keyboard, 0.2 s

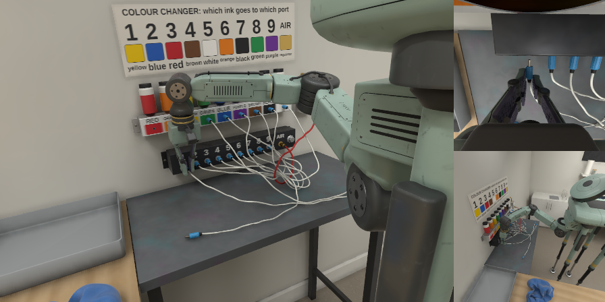R -147 309 759, -6 99 14, 92 0 40, 11. Base. Camera 416, -3 33 94, 100 8 0

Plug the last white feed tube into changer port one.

> a2 w5 x11
